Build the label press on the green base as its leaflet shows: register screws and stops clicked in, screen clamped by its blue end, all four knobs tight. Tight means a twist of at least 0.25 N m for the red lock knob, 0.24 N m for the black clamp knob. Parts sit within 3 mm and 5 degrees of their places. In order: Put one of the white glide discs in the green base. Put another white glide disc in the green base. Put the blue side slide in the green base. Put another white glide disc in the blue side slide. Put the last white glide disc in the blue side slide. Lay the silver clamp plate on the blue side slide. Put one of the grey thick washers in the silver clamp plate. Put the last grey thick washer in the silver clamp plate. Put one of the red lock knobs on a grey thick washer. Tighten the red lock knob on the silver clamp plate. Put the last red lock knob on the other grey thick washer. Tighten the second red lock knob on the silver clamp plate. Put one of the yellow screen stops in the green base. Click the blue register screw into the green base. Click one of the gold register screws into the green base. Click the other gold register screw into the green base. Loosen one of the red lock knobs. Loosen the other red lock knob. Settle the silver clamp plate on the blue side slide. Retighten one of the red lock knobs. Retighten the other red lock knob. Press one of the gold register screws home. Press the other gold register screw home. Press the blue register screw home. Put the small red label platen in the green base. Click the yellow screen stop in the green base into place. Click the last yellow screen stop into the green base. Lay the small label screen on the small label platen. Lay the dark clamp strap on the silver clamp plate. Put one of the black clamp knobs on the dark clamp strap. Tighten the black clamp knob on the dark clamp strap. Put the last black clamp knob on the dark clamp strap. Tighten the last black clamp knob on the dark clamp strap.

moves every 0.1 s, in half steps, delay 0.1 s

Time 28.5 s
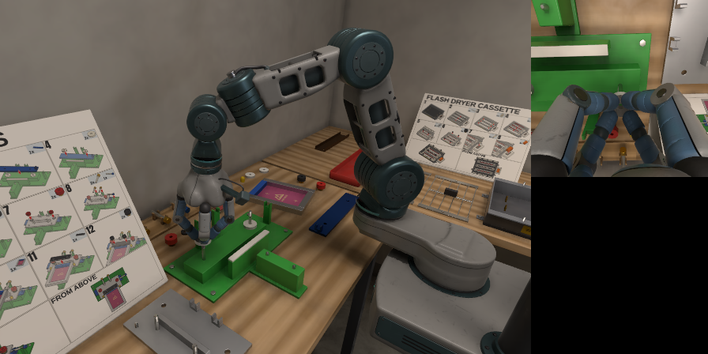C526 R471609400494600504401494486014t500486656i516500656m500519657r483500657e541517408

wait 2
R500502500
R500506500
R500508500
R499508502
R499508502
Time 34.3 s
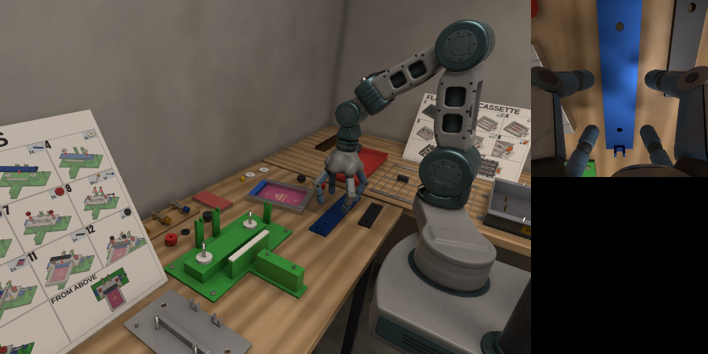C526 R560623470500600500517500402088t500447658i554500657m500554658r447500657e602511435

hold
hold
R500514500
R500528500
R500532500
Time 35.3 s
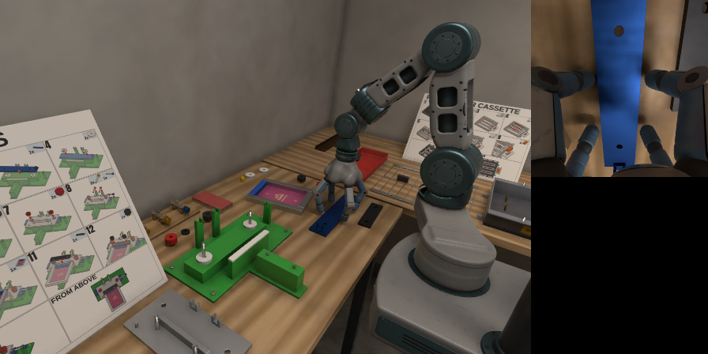C526 R560631470500600500517500401088t500447658i554500657m500554658r447500657e597512439

hold
R498502499
Rt500505500i495500500m500495500r505500500
hold
Rt500505500i495500500m500495500r505500500
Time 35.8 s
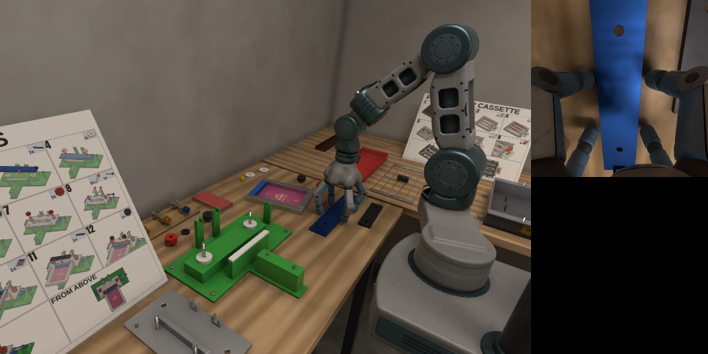C526 R560632470500600500517500401086t500448658i553500657m500553658r447500658e597513440

Rt500506500i495500500m500495500r505500500
Rt500506500i495500500m500495500r505500500
Rt500506500i495500500m500494500r505500500
Rt500506500i495500500m500494500r505500500
Rt500506500i495500500m500494500r505500500
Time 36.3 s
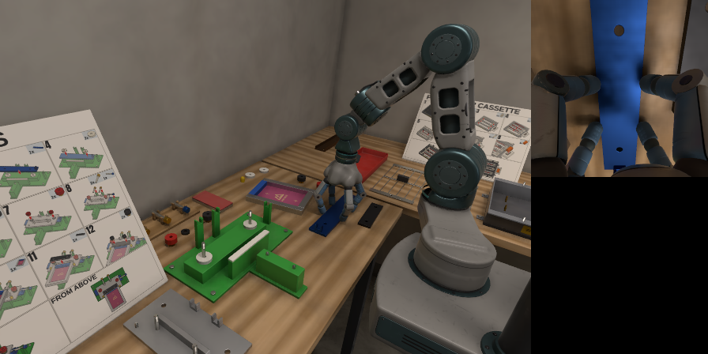C526 R560632470500600500517500401070t500457658i545500657m500545658r455500658e597513440

Rt500506500i495500500m500494500r505500500
Rt500501499i495500500m500499500r505500500
Rt500504499i498500500m500497499r502500500
Rt500511496i487500496m500485495r513500496
Rt500519494i475500491m500474491r525500491
Rt500524491i467500486m500466486r533500486
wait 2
R503480499
R499456497
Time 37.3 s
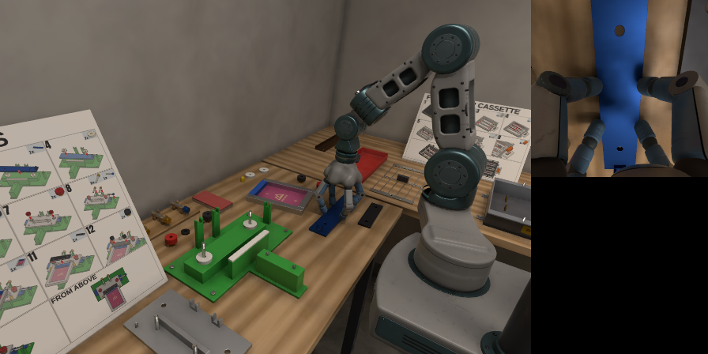C526 R560632470500600500517500401064t500459658i542500658m500542658r459500658e598513440

R487428491500508500500
R473414483500520500500
R452422471500544500500
R440440461500566500500
R433460459500576500500
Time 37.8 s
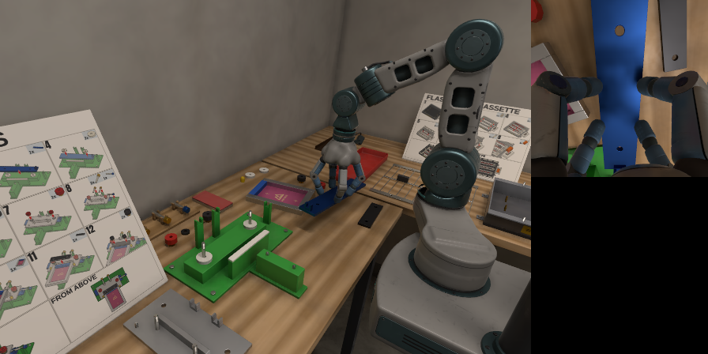C526 R554613465500600500494500400064t500459658i542500658m500542658r459500658e605510432

R436472459498578499500
R440482461498578499500
R443486463499576502500
R446490465499576502500
R448490466500576500500
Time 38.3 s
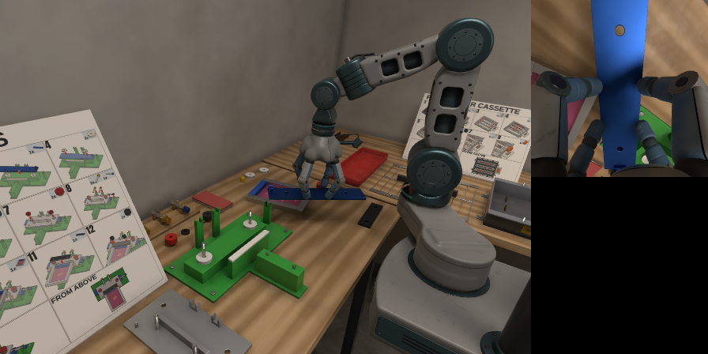C526 R538607455500600500429500430064t500459658i542500658m500542658r459500658e598510430

R448492466500578500500
R450494467500578500500
R452496467500576500500
R450496467499576502500
R448496466499576502500
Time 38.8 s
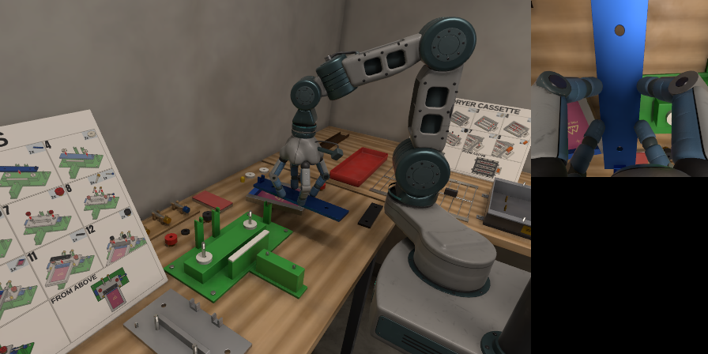C526 R524606446501600500400501495064t500459658i542500658m500542658r459500658e588510429

R450498467500576500500e460504500
R448498466500578500500
R448498466500578500500
R443496463501576503500
R441496459502576501500
